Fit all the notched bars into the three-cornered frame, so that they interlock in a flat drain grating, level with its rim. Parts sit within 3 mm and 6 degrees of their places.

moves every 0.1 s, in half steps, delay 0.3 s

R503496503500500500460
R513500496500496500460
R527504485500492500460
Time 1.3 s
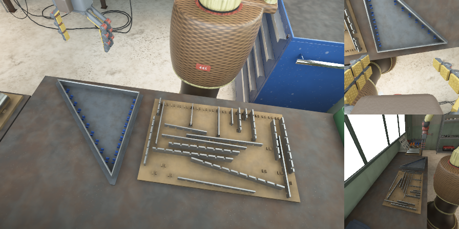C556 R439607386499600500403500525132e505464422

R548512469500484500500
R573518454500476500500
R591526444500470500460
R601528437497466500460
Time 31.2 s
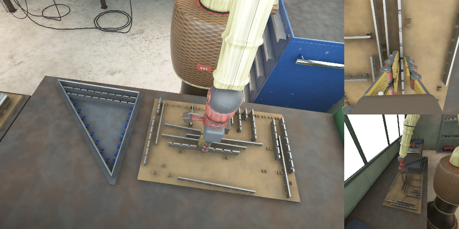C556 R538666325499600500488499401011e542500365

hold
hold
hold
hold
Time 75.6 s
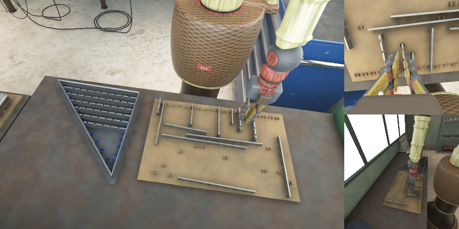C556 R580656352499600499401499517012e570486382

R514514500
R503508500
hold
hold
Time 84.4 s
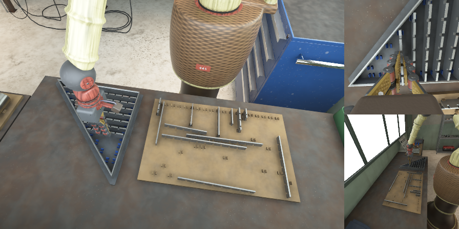C556 R448665339500600499517501599004e489507382

R504500501500500500506
hold
hold
hold
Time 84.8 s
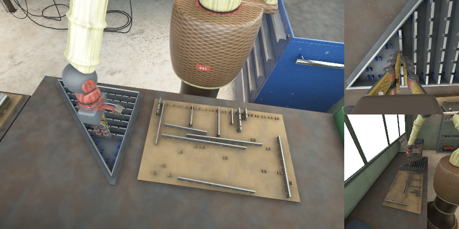C556 R448667339500600499517501599004e488509382

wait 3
R501488501
R503480503
R501472501
R506468503
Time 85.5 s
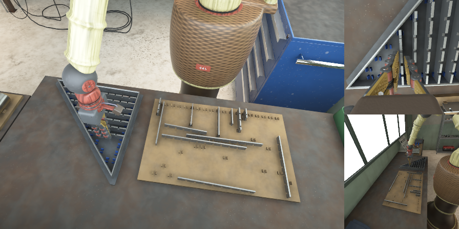C556 R448667339500600499517501599012e488509382

R517462503
R535464505500498500500
R561468508500490500500
R586478514500480500500
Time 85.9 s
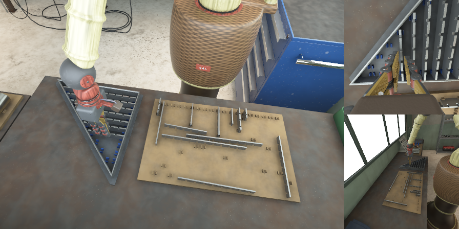C556 R448662339500600499517501599012e489506383

R612486517500468500500
R624492518501458499500
R631496520501452499500
R631496520499448499500
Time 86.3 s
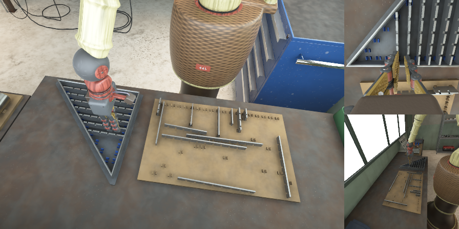C556 R460656341500600499509501600012e497498384

R631496520499446499500
R631496520501442499500
R631498520501440499500
R633498518500440497500
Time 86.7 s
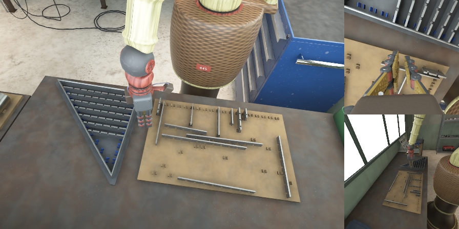C556 R488655345499600499475501597012e511491383

R631498520500440497500
R630496518500442497500
R629498520500444497500
R630498518499444499500
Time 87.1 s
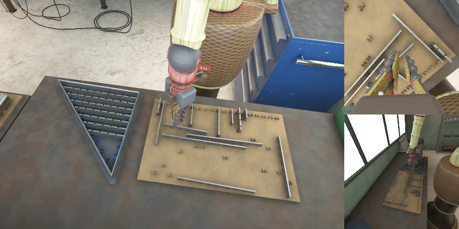C556 R516655349499600499436500577012e528487381

R630498518500448497500
R626498517501454499500
R612500517501462499500
R596504515500472497500
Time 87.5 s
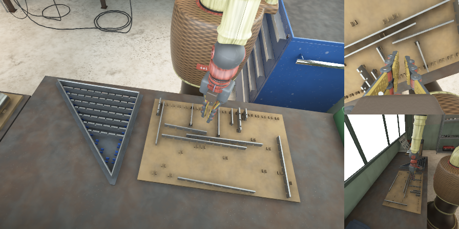C556 R545655353499600499410500544012e547485381

R572506511500484497500
R551508506500492497500
R530512502
R511516503
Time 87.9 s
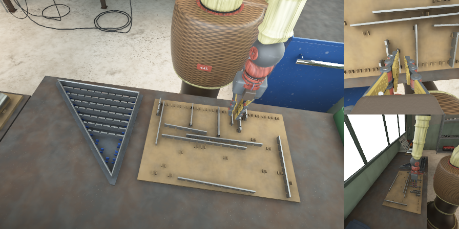C556 R570656357499600499401499516012e565485382

R503510503
hold
hold
hold
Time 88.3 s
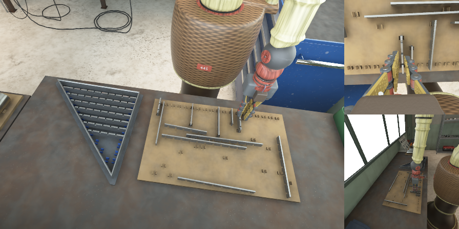C556 R577659358500600500401500512012e571488381

hold
hold
hold
R496498501
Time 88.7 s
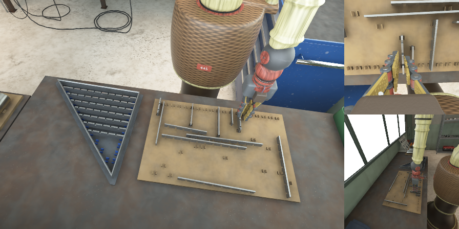C556 R577660358500600500401500513012e571489381

hold
R497496503
hold
hold
R497506503
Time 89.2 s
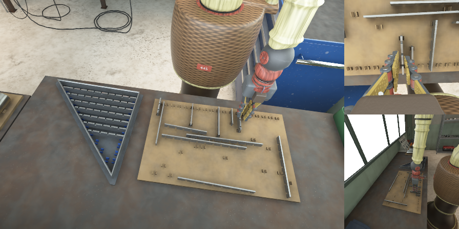C556 R577660357500600500401500513012e570489380

R496516501500498500500
R496522501
R497522503
R499516504
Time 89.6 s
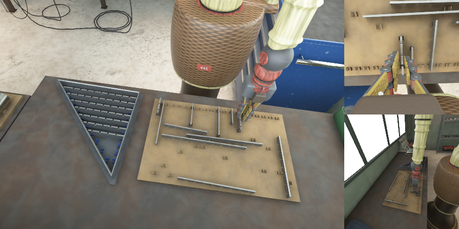C556 R577661358500600499401500513012e570489380

R499510504
hold
R500498503
R499496501499500499488
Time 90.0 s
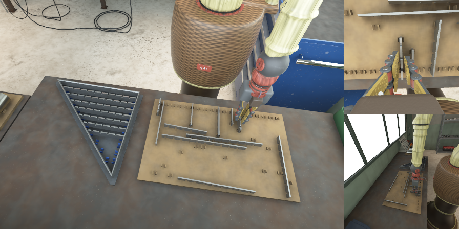C556 R577666357500600500401500512012e571494377

Re500504508
hold
R500498503
hold
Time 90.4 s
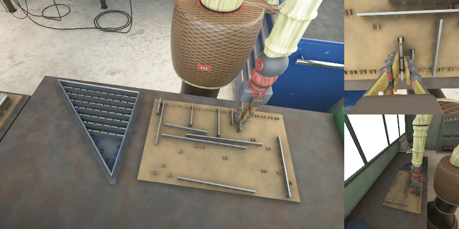C556 R577666357501600499401501512012e571494377

hold
hold
hold
hold
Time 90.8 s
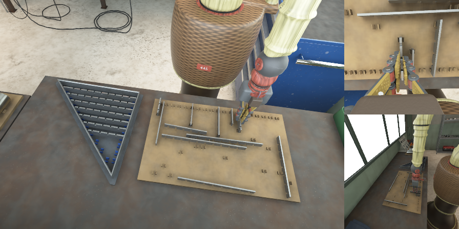C556 R577666357501600499401501512005e571494378

hold
R499484501
R499470501
R499458501
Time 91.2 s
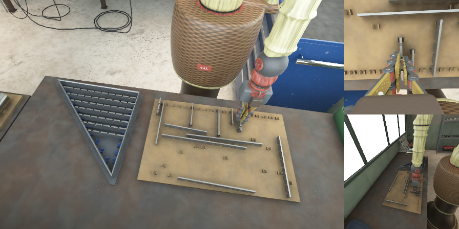C556 R577666357501600499401501512004e571494378

R496454504
R482458498
R463466494500504500500
R439476490500512500500
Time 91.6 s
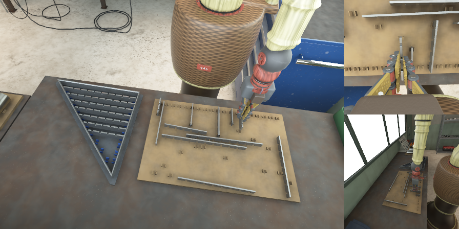C556 R577660357501600499401501512004e570490380

R417482486501520501500
R396490482501532501500
R380494478499542501500
R373496476499548501500
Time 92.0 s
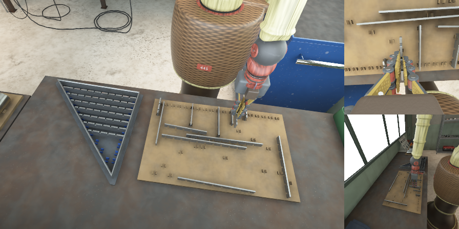C556 R567654355501600499402501518004e563484384

R372496478500552503500
R372498478500556503500
R372498478500558503500
R370496476500558503500
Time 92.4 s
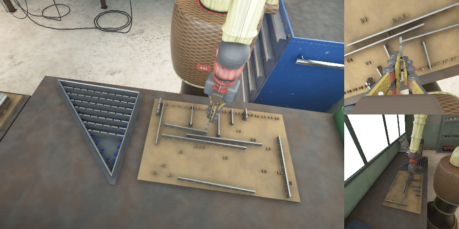C556 R541653350502600499412502547004e546484382

R370498476500560503500
R370498476500560503500
R370496476500560503500
R372496475500558503500
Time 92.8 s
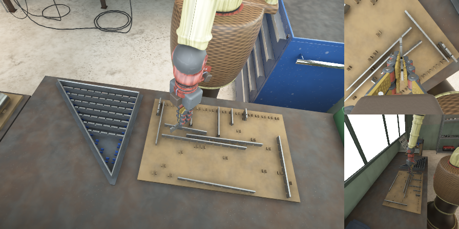C556 R514653344501600499440501580004e529486381

R372498475500554503500
R372498475500550503500
R374498475500546503500
R388498478500538503500
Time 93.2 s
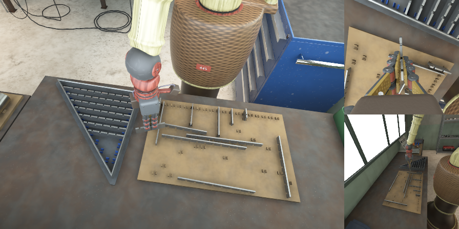C556 R486653338501600499479501598004e513491382

R407500482500528503500
R432502488500518503500
R452506491500510503500
R473508496
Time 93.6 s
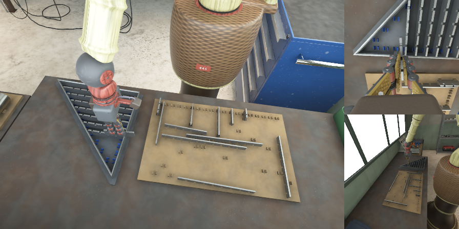C556 R460654333501600500510500600004e499498381

R489510497
R497506500
hold
hold
